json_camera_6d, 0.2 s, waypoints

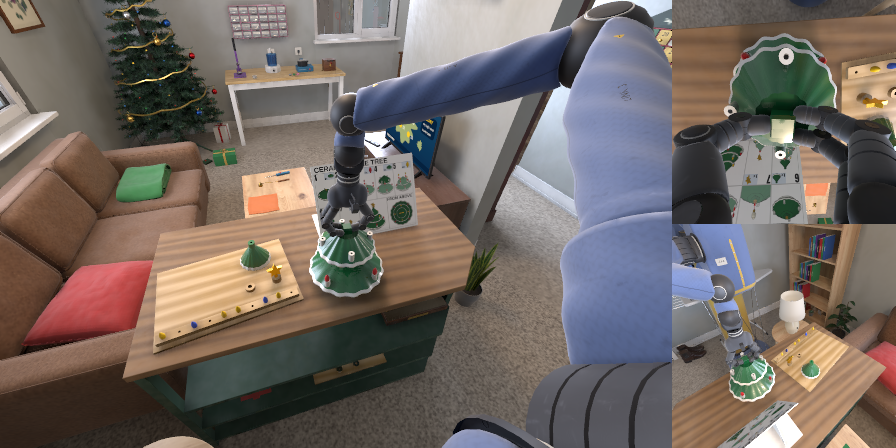R 31 21 862, -1 76 65, -99 10 -13, 21, tips 0 -24 158, 15 20 160, -15 20 160. Camera 785, 0 -76 -65
{"arm": {"position": [0.031, 0.021, 0.862], "rotation": [0.167, 0.642, -0.748, -0.986, 0.104, -0.131], "gripper": 0.021, "thumb": [0.000, -0.024, 0.158], "index": [0.015, 0.020, 0.160], "middle": [-0.015, 0.020, 0.160]}}

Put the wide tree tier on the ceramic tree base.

{"arm": {"position": [0.031, 0.038, 0.877], "rotation": [0.179, 0.639, -0.748, -0.984, 0.113, -0.139], "gripper": 0.007, "thumb": [0.000, -0.008, 0.150], "index": [0.015, 0.005, 0.152], "middle": [-0.015, 0.004, 0.151]}}
